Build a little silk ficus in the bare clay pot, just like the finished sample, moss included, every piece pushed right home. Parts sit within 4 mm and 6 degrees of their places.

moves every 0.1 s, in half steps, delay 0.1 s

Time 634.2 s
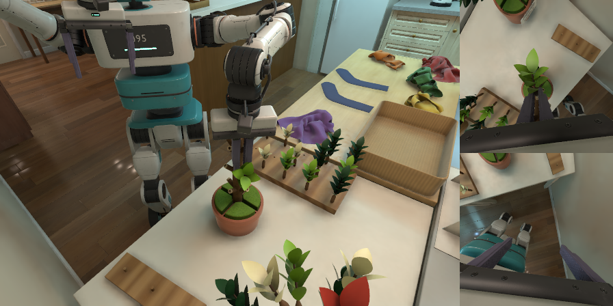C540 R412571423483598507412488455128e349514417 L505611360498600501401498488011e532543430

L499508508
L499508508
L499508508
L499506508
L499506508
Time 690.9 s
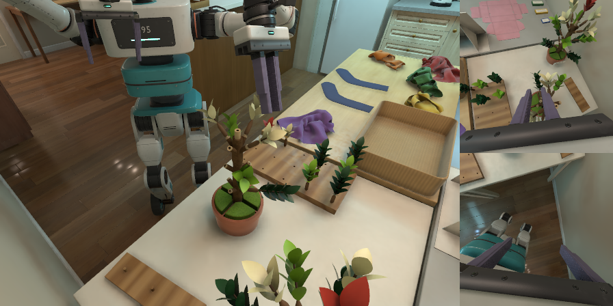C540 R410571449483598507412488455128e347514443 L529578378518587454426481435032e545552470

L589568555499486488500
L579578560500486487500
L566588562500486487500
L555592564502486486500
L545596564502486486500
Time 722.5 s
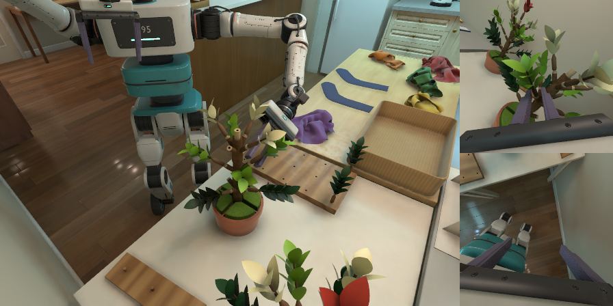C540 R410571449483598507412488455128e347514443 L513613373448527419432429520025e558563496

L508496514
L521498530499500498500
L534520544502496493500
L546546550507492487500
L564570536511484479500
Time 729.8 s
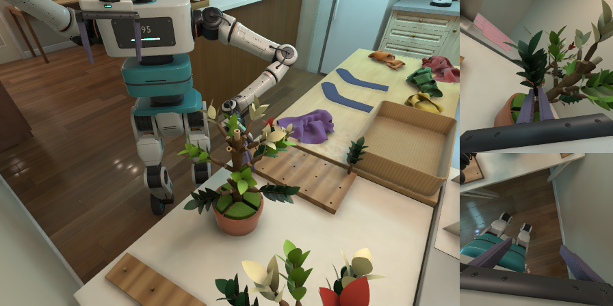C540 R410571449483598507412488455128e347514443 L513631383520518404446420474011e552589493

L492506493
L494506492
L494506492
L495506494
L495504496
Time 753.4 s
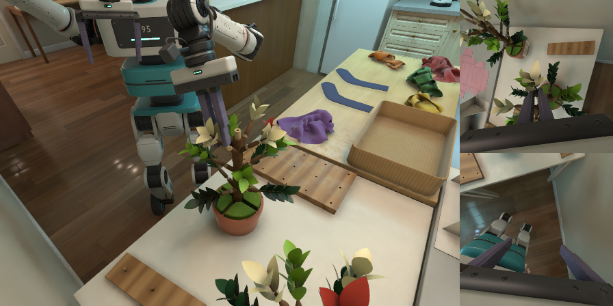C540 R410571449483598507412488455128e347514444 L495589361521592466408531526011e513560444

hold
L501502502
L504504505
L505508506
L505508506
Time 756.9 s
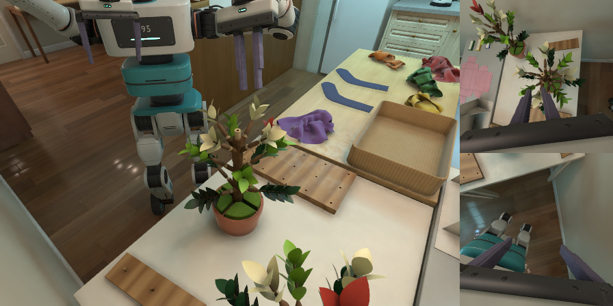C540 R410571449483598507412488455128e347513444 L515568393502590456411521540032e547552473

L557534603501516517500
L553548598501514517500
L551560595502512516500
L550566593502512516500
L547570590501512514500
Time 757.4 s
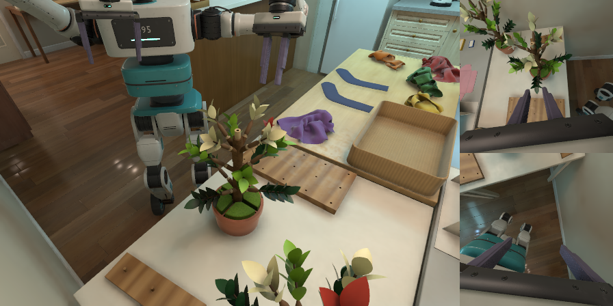C540 R410571449483598507412488455128e347514444 L530581420483589457414508551032e560560511

L544572590501510514500
L542574589498510514500
L540576588498508514500e468484619
L538578587500508513500
L535578587499508511500
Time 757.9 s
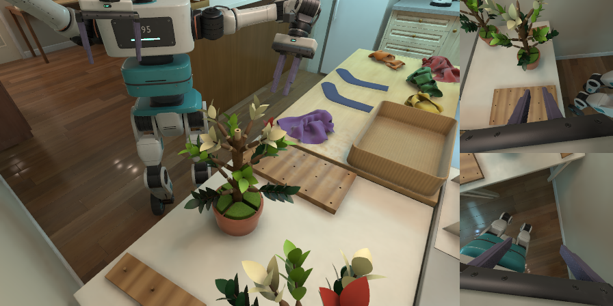C540 R410571449483598507412488455128e347514444 L541602444467585458419498558032e554555546

L536580589497506510500
L533580588497504510500
L529582586496504508500
L526582586493504508500
L521586582493502508500e467526546
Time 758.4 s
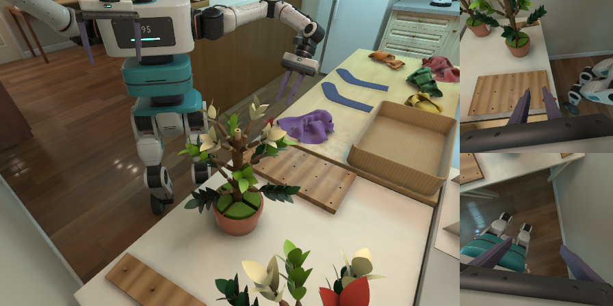C540 R410571449483598507412488455128e347514444 L549624467458579456422493562032e544556563

L516590579492498506500
L503598569489496506500
L491600553485494507500
L478590524481492505500
L469574499480490503500
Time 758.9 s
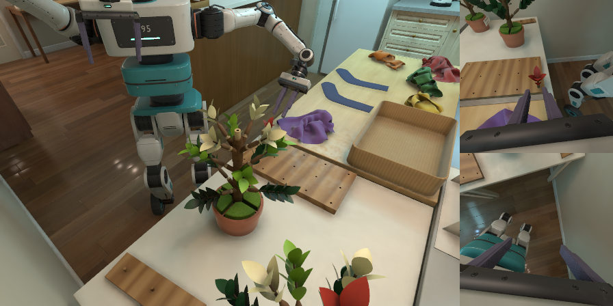C540 R410571449483598507412488455128e347513444 L549650483455569443419496559032e536569572

L469552483484492502500
L476530478488494501500
L485514484493496501500
L490506490
L496502495500498500500
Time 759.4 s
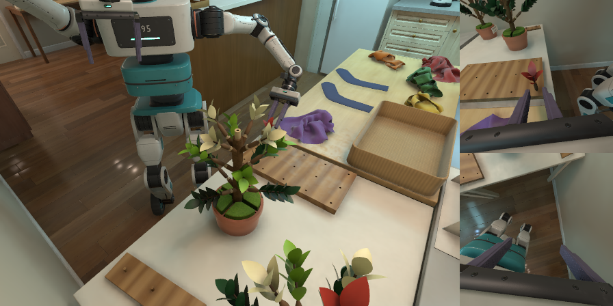C540 R410571449483598507412488455128e347513444 L543658479457562434417500555032e532578573

hold
hold
L494510492
L488518484
L486522478
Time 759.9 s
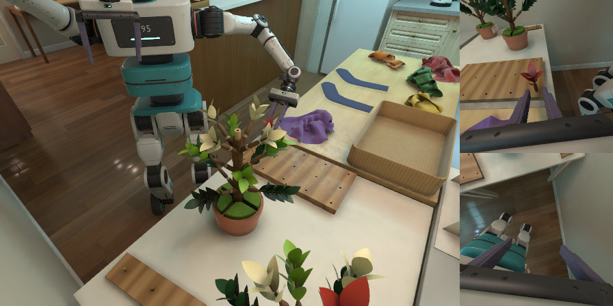C540 R410571449483598507412488455128e347513444 L542660477457562434416500555032e532579572

L486524475
L487520480
L491516485
L493510491
L497506492
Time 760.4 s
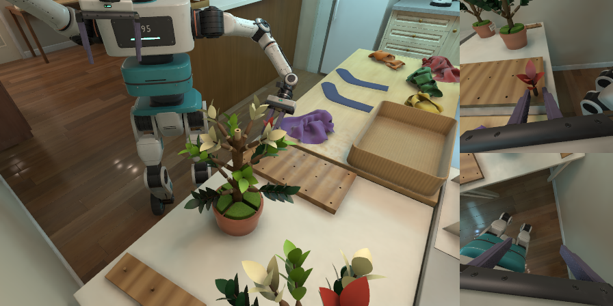C540 R410571449483598507412488455128e347513444 L539665472457562434416500554032e534582570

L498502497
hold
L500500500500500500468
L500500500
hold
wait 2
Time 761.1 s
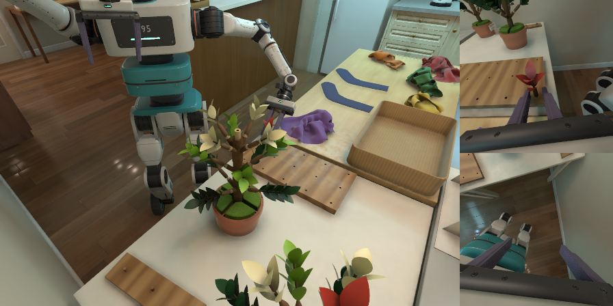C540 R410571449483598507412488455128e347513444 L538665471457562434416500555013e534582569

hold
hold
hold
L500494500
L500486500
L498476501
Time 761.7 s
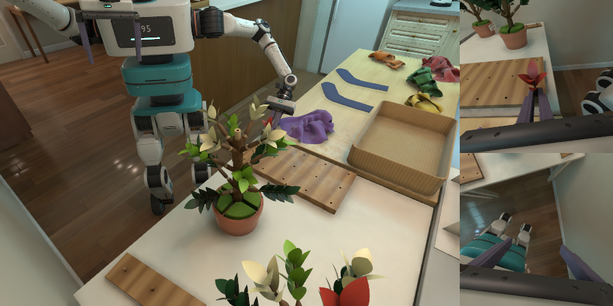C540 R410571449483598507412488455128e347513444 L538664471457562434416500554011e534581570

L499462496500498503500
L503442475500496503500
L508422448500494503500
L511414426498492504500
L514414413498490504500
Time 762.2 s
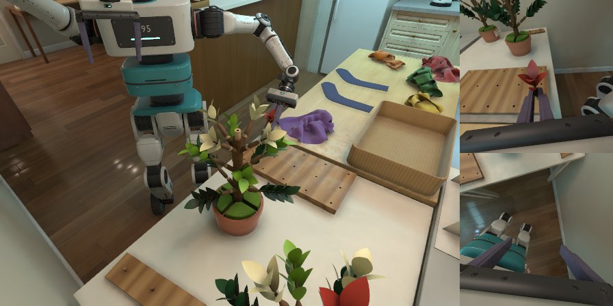C540 R410571449483598507412488455128e347513444 L539649464459561433414499551011e538574569

L517414408497488502500
L517414408497488502500
L517412408497486502500
L516412409497486502500
L511412410498484501500
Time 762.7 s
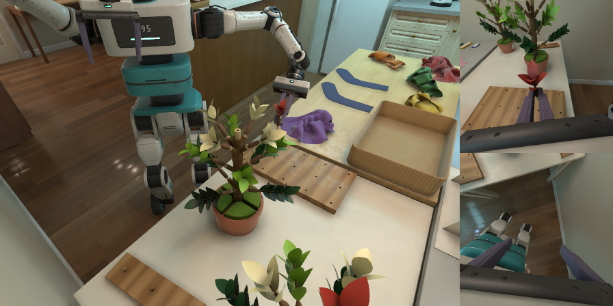C540 R410571449483598507412488455128e347513444 L544625439465559427409497541011e548566556

L510410411498484501500
L505408412496484501500
L504406414494482502500
L499406414496482501500
L498408413496482501500
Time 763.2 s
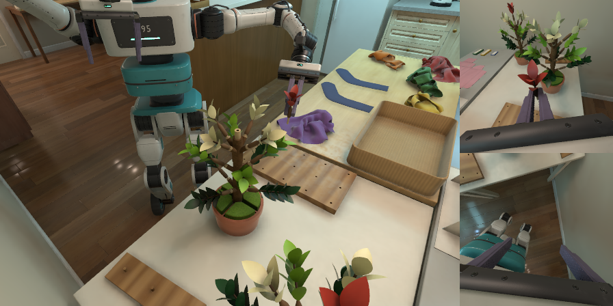C540 R410571449483598507412488455128e347513444 L545600415476557422404497527011e556559541

L495410412496480501500
L488412413496480501500
L477418412497480500500
L464426409500480500500
L445444413503480500500
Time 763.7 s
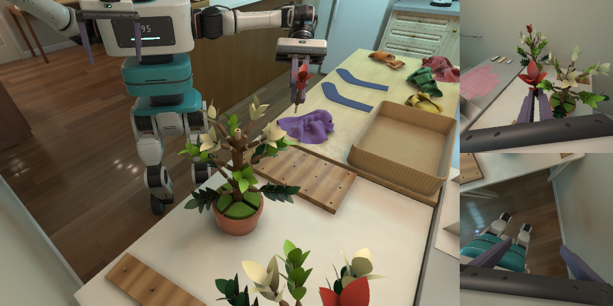C540 R410571449483598507412488455128e347513444 L541577391490555417401497510011e560560514

L425464419504480499500
L407490436506482498500e474490378
L398510453508484497500e468486393
L401520473506488498500e469488418
L415522488504492499500
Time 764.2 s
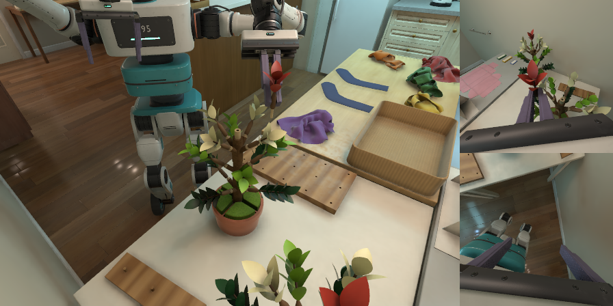C540 R410571449483598507412488455128e347514444 L518572373504560420400499494011e553557484

L438518498503496500500
L458514502503498500500
L476510501
L488504501
L494502502500500500500
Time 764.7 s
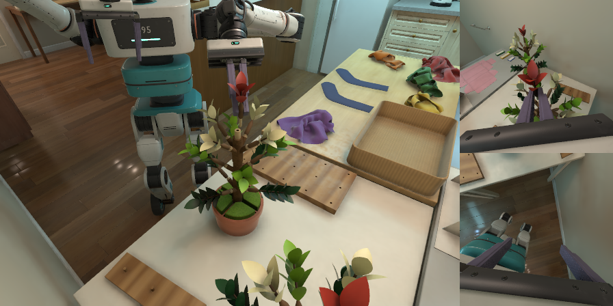C540 R410571449483598507412488455128e347514444 L505576372507562422400499490011e550557477

hold
hold
hold
L499502498
L497504500
L497508500
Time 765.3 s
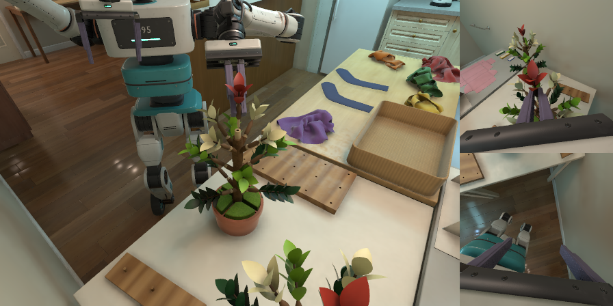C540 R410571449483598507412488455128e347514444 L504576372507562422400499490011e550557476

L497510500500498500500
L500510500
L500510500500500500500
L500512500
L500512500
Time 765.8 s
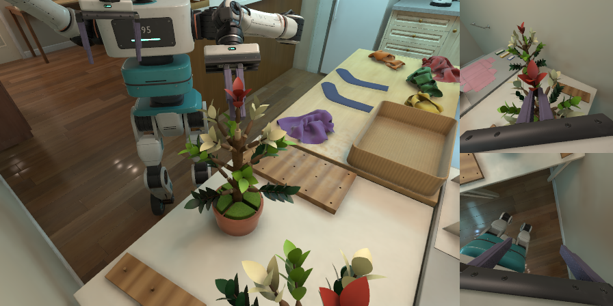C540 R410571449483598507412488455128e347514444 L504579372508562422401499490011e550558476

L500512500
L500512500
L500510500
L500510500
L500512500
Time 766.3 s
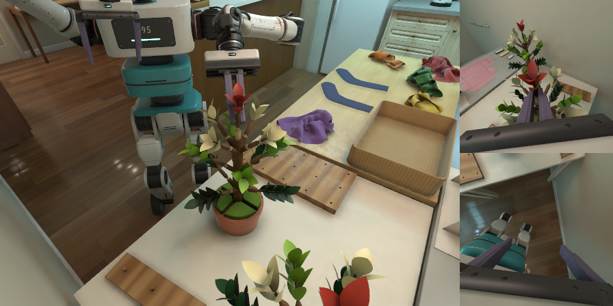C540 R410571449483598507412488455128e347514444 L504582372508562422401499490011e550560477

L500512500
L500512500
L500508500
hold
L500508500
hold
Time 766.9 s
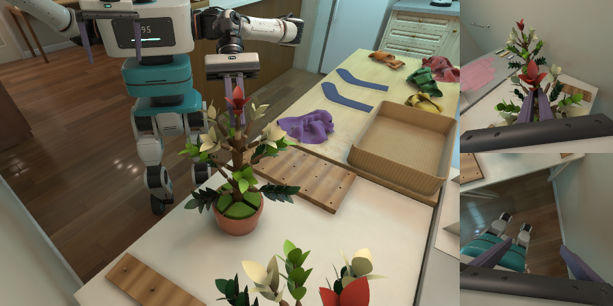C540 R410571449483598507412488455128e347514444 L504584372508561421401499490011e550560477

L500500500500500500500
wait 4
L502500499500500500514
hold
hold
hold
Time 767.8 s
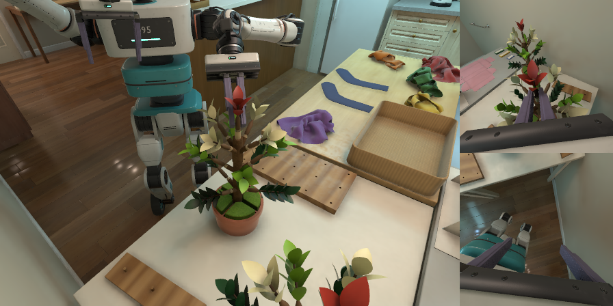C540 R410571449483598507412488455128e347514444 L504584372508561421401499490025e550560477

hold
hold
hold
hold
hold
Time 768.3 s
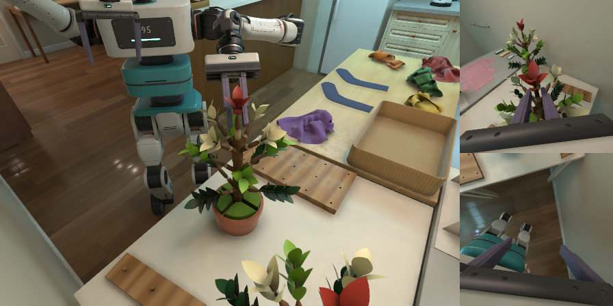C540 R410571449483598507412488455128e347514444 L504584372508561421401499490025e550560477

hold
hold
hold
L499496511503500500500
L497486525
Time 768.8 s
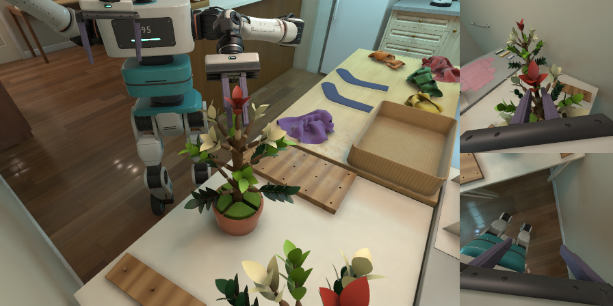C540 R410571449483598507412488455128e347514444 L504583373507562422401499490025e550560477

L494466545
L493450559501500502500
L490438571504500502500
L487434578507498502500
L485438588508498501500
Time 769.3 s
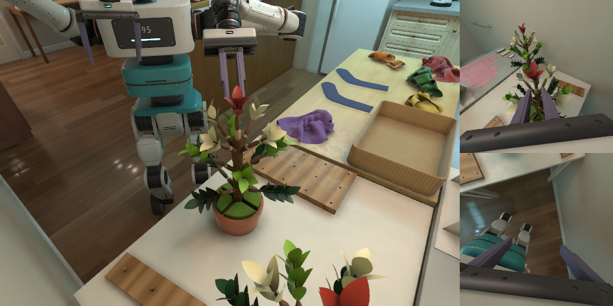C540 R410571449483598507412488455128e347514444 L502570390507564423401498489025e553555483

L482448598511500501540e506468521
L477474607521502501540e502464516
L472502611531502501540
L472516601534500501540
L474522586531500501533
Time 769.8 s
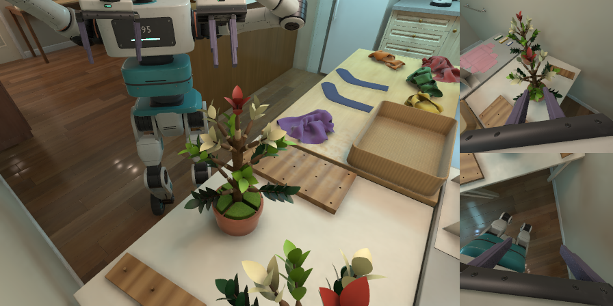C540 R410571449483598507412488455128e347514444 L495565418506577437401499489059e553547485

L479520567527500502500
L485516549521500501500e496484498
L492510532516502501500e499484506
L495506516e499488506
L498502507506500501500e500492503
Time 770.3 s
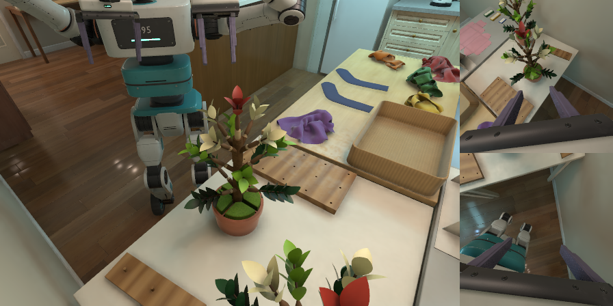C540 R410571449483598507412488455128e347514444 L492568429505586450400500490070e552543485

hold
hold
hold
hold
hold
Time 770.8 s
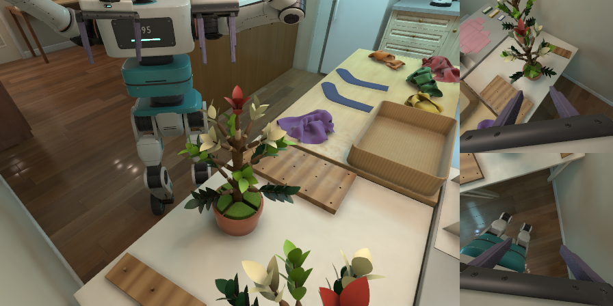C540 R410571449483598507412488455128e347514444 L492568430505587451401500490070e552543485

hold
hold
hold
hold
hold
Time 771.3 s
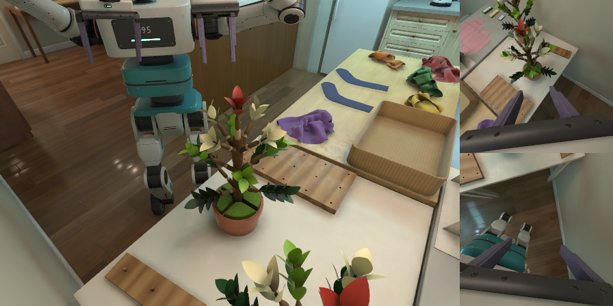C540 R410571449483598507412488455128e347514444 L492568430505587451401500490070e552543485

done
